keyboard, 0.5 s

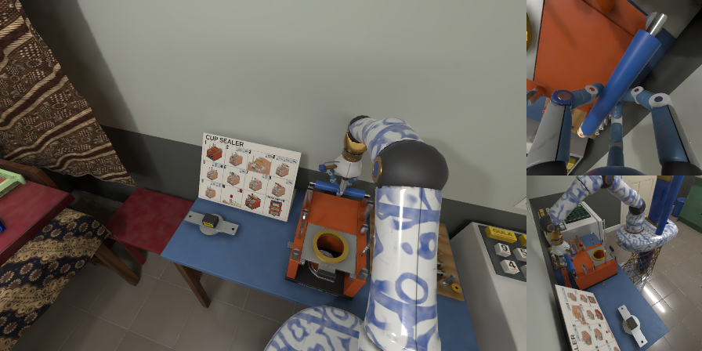R 275 627 540, 0 100 0, 30 0 95, 24, tips 0 -26 148, 12 12 144, -12 12 145. Base. Camera 1605, 0 72 69, 100 0 0

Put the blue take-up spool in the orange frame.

> f21 x15
